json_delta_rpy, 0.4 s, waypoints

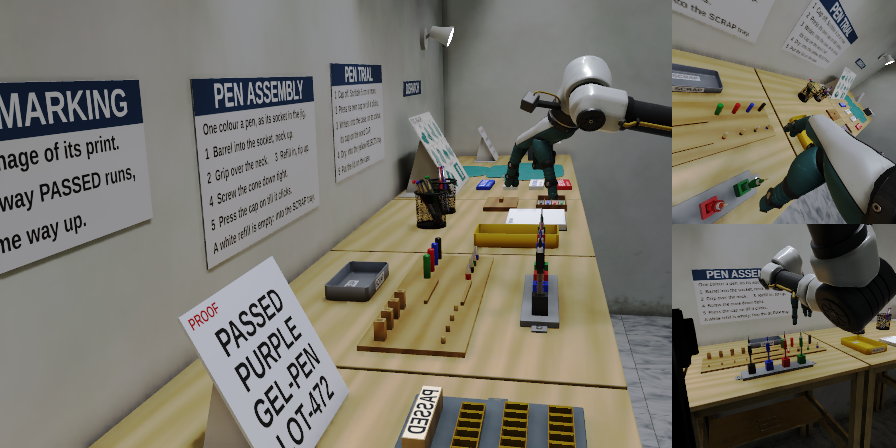R 448 -519 187, 4 -7 -100, 54 -84 9, 96, tips 15 -12 123, 24 106 124, 7 106 125, -9 40 66, -21 39 59. Base. Camera 588 809 394, 17 -97 -20, -99 -16 -5

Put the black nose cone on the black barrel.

{"arm": {"position": {"x": -0.2, "y": 0.1, "z": 0.3}, "thumb": {"thumb_x": 0.0, "thumb_y": -0.2, "thumb_z": 0.3}, "index": {"index_x": 0.5, "index_y": 0.1, "index_z": -0.5}, "middle": {"middle_x": 0.1, "middle_y": 0.2, "middle_z": 0.0}, "ring": {"ring_x": 0.0, "ring_y": -0.1, "ring_z": 0.0}, "little": {"little_x": 0.2, "little_y": 0.0, "little_z": 0.0}}, "base": {"forward": -37.7, "left": -54.9, "turn_left": 5.7}}
